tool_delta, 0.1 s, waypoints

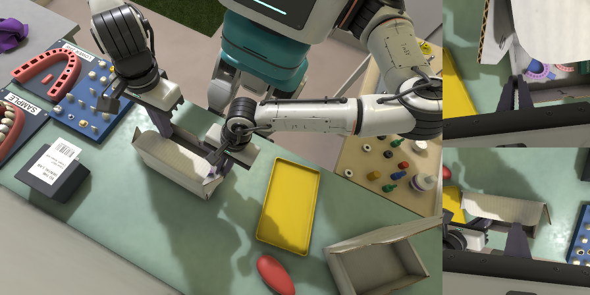R -82 520 267, 15 99 -9, -85 17 50, 0. L 65 675 223, -7 99 -13, -87 0 50, 8. Camera 1541, 8 91 40, 100 -9 0

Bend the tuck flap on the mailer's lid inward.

R504502510500500500500 L498499510498498500492
